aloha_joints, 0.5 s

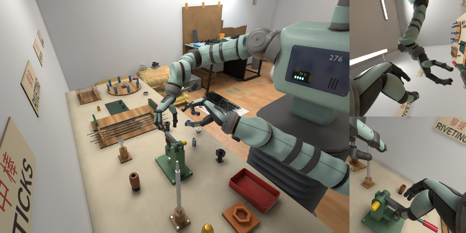R joints 38 69 -30 114 75 -70 80, 517 -256 192, 3 34 -94, 100 -9 0, 31, tips 13 17 104, 18 61 106, 4 61 105. L joints 52 17 -50 95 14 -9 -2, 507 -167 276, 72 -61 -33, 24 66 -71, 19, tips 13 -17 104, 13 -61 105, 5 -36 62. Torso joints 254. Camera 806 206 578, -48 -70 -53, -81 58 -4
[0.906, 0.292, -0.879, 1.658, 0.240, -0.152, -0.037, 0.24, 0.013, -0.017, 0.104, 0.013, -0.061, 0.105, 0.005, -0.036, 0.062, 0.658, 1.201, -0.532, 1.990, 1.317, -1.222, 1.392, 0.39, 0.013, 0.017, 0.104, 0.018, 0.061, 0.106, 0.004, 0.061, 0.105, 0.254]

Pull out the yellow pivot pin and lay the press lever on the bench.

[1.461, 0.437, -1.353, 1.569, 1.019, -0.386, 0.127, 0.24, 0.013, -0.017, 0.104, 0.013, -0.062, 0.105, 0.005, -0.036, 0.062, 0.643, 1.186, -0.537, 1.980, 1.290, -1.204, 1.381, 0.39, 0.013, 0.017, 0.105, 0.018, 0.061, 0.106, 0.004, 0.060, 0.105, 0.254]
